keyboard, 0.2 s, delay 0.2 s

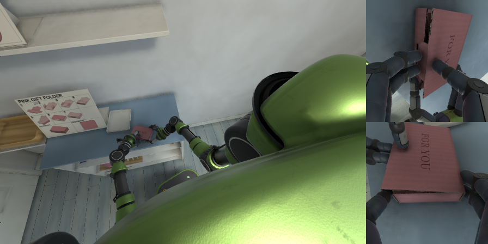R -242 871 350, -83 53 17, 18 -3 98, 86, tips 0 -51 145, 12 53 146, -12 53 147. L -307 843 314, 11 85 51, 18 -52 83, 15, tips 0 16 144, 12 -16 146, -12 -16 147. Base. Camera 893, 0 89 46, 100 0 0

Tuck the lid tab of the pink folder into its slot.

R> x15 L> a1 f2 s3 i2 z17 thumb 0 7 0 index 0 -6 0 middle 0 -6 0
